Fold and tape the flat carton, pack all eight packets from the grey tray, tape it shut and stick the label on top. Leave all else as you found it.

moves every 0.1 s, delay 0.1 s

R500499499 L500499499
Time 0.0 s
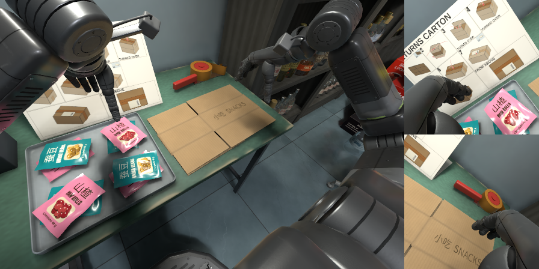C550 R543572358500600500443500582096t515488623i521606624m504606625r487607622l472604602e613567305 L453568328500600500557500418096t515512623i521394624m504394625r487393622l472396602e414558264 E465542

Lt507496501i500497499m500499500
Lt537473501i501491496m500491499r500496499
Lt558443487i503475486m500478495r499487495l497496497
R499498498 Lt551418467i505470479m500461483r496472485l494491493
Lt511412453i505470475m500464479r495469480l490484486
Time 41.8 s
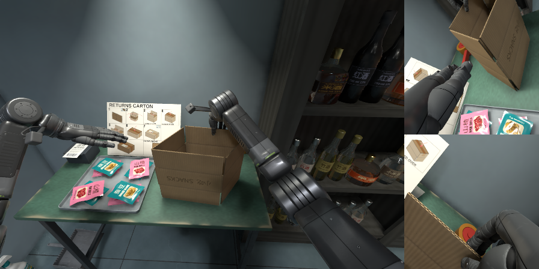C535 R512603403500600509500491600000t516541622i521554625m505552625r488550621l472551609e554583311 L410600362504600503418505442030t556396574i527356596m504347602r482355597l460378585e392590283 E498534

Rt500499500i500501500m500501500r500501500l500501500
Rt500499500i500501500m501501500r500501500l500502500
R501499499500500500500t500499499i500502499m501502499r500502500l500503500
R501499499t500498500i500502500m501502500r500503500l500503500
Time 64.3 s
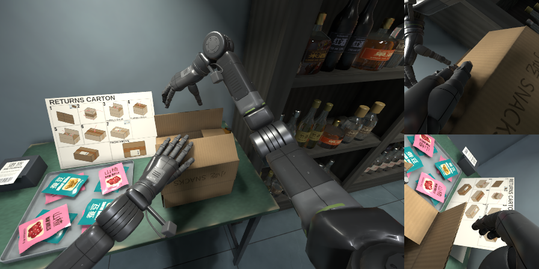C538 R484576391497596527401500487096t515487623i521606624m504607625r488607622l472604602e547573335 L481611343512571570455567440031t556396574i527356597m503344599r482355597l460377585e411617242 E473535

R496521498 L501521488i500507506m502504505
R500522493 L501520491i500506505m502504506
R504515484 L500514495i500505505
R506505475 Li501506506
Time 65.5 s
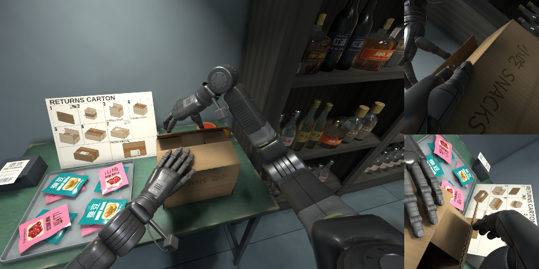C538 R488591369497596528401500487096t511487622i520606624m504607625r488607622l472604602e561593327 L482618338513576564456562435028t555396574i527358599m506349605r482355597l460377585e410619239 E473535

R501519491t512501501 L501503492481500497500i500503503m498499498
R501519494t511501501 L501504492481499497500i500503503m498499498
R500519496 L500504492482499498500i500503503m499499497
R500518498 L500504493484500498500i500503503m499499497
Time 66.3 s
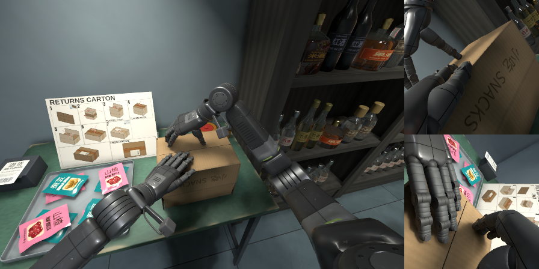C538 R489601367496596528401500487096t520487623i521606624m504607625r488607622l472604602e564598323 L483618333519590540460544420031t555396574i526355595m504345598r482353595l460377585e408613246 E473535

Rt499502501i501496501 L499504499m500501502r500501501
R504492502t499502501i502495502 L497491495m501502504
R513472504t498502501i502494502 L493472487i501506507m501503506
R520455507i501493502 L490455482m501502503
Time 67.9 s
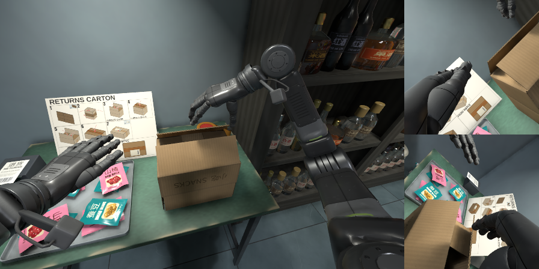C538 R511572355484597516401485492096t515488623i521605624m504607625r488607622l472604602e583583324 L443583310504592540493540409028t555396574i526359601m504347602r483355598l460377585e385595236 E473535

R512501476495502506500 L449493481499483500500i500501500
R512501476495502506500 L449493482499484500500i500497496
R513501476495502506500 L449493482499484500500
R513501476494501505500 L448493482499483501500
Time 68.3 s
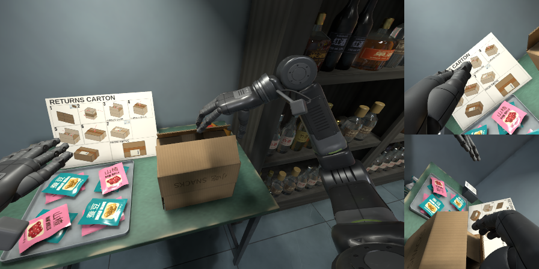C538 R515572345476597510403477495096t515488623i521605624m504607625r488607622l472604602e592587317 L422580303495592539514539409028t555396574i526360602m504347602r483355598l460377585e378591222 E473535

R513501476494501505500 L449492482499483501500
R513501476494502506500 L449493483499484500500i500501500
R513501477494502506500 L449493483499484500500i501497497
R510501482496501504500 L461494487499487500500
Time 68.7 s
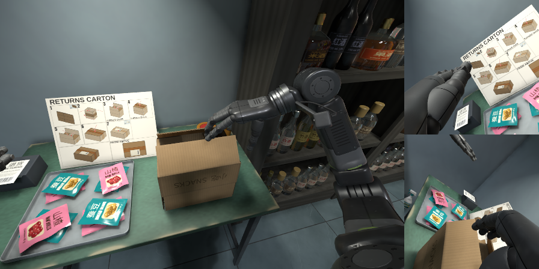C538 R521573334467594502406467501096t515488623i521605624m504607625r488607622l472604602e600594307 L397577295485593535538538415027t555396574i526361602m504347602r483355598l460377585e373584204 E473535

L482497493
L496499499i500500499
L500500501500500501500i500500499
Li500500499
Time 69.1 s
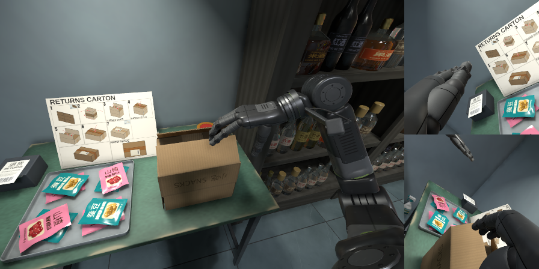C538 R522573332466594501406466501096t515488623i521605624m504607625r488607622l472604602e600596305 L393577293484593534542537418028t555396574i527359600m504347602r483355598l460377585e372583202 E473535

Li500497496
R500500499
hold
L500499501
L501499501
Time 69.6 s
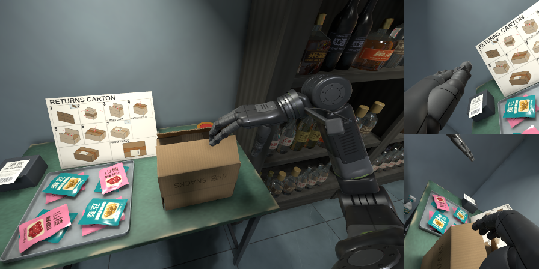C538 R522573332466594501406466501096t515488623i521605624m504607625r488607622l472604602e600596305 L393577293483593534542538418028t555396574i526360601m504347602r483355598l460377585e372583202 E473535

hold
L500500500
hold
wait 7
Lt505502502i500499499
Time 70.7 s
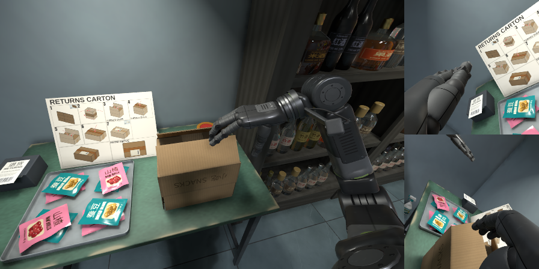C538 R522573332466594501406466501096t515488623i521605624m504607625r488607622l472604602e600596305 L393577293483593534542538418028t555396574i526360601m504347602r483355598l460377585e372583202 E473535

Lt520521513i498508507m500507507r500503503
Lt521550532i496518516m500523517r502512511l502503504
Lt497577544i496528519m499532518r503519516l505506507
Lt453591539m499533514r504528518l509513513
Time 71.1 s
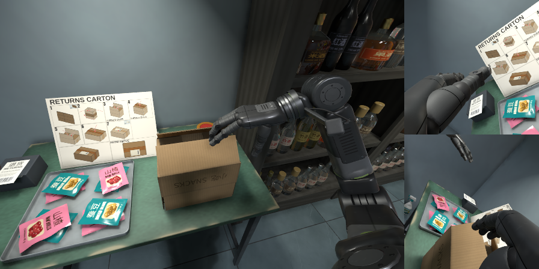C538 R522573332466594501406466501096t515488623i521605624m504607625r488607622l472604602e600596305 L393577293483593534542538418044t576426594i524372612m504361614r484362605l461379587e372583202 E473535

Lt446569521i498513507m500523508r503520511l509513512
Lt456540504i499509504m500515504r502515507
Lt480518497i499506503r501510503
Lt490508497l502503502
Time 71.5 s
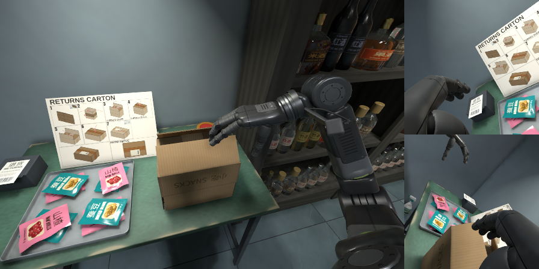C538 R522573332466594501406466501096t515488623i521605624m504607625r488607622l472604602e600596305 L393577293483593534542538418096t521507625i521392623m504392625r487388620l470393600e372583202 E473535

Lt496504499r500504501l502503502
Rt506502501i500503499m500501500 Ll501503502
Rt535526501i501510496m500509498r500504498
Rt557557488i503525486m500525493r498515494l497504497 Ll500500501
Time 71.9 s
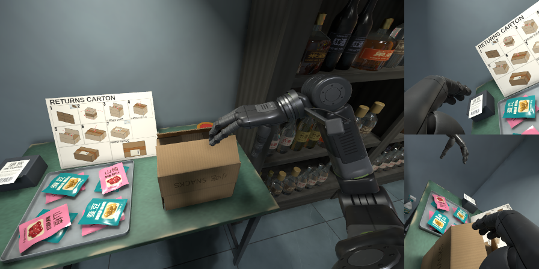C538 R522573332466594501406466501096t519489623i521607624m504607625r488607622l472604602e600596305 L393577293483593534542538418096t515513623i521394624m504393625r487393621l472396602e372583202 E473535

Rt552583468i505531478m500539483r497523489l494509493 Ll500499500
Rt514589453m500531484r496526485l490516486
Rt485564462m500520485r496524481l491516485
Ri501506494m500509491r498514487l493513486
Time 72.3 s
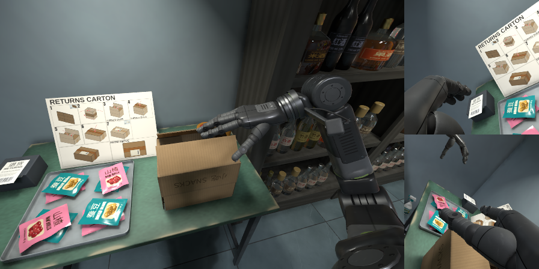C538 R522573332466594501406466501036t572591581i526637604m504648608r483637606l464617593e600596305 L393577293483593534542538418096t515512623i521394624m504393625r487393621l472396602e372583202 E473535

Rt488510495i501503497r499507492l497505493
Rt494504499i501505493r500503497
R500496500t495503500l499502497 L500497500e499496499
R500490499t496502500e504488498 L500490499e501492500
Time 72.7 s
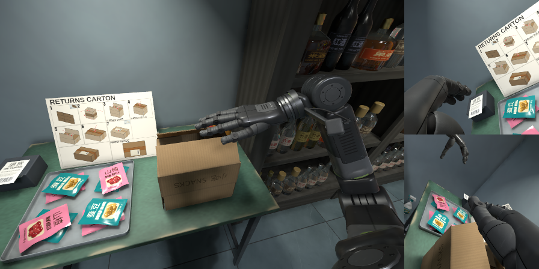C538 R522573332466594501406466501030t558602576i527641601m504653603r482645597l461620589e600596305 L393577294483593534542538418096t515512623i521394624m504393625r487393621l472396602e372583202 E473535

R500482499t498501499e507477496 L500481499e503487501
R500475499t501500499e507470496 L501475499e504483502
R500470499t500500499e506467498 L500471499e504480504
R499473500e505470498 L500473500e504480503
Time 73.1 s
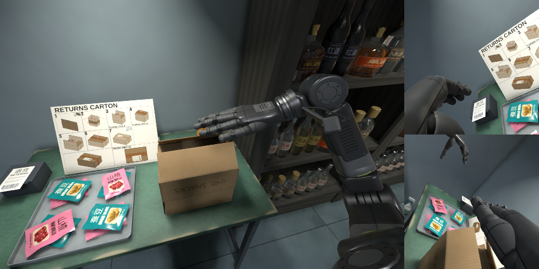C537 R521572334466594501406466501028t556603575i527641601m504653602r482645597l461620589e601592307 L392575296483593534542538418096t515512623i521394624m504393625r487393621l472396602e372585207 E473535

R499475500e504472497 L499475501e503480501
R499478500e503475496 L499478501e503480500
R500477500e503475497 L500478500e503481500
R500478501e503475497 L500478500e503482501
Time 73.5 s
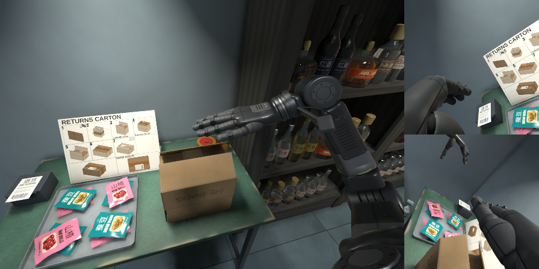C536 R519573337466594501406466501028t555604574i527641601m504653602r482645597l461620588e601591309 L390576299483593534542538418096t515512623i521394624m504393625r487393621l472396602e372587210 E473535

R500479500e503476497 L500480500e503483500
R499484500e503479496 L499484500e504485498
R499490500e502486495 L499490500e504491498
Re501494497 Le503498500
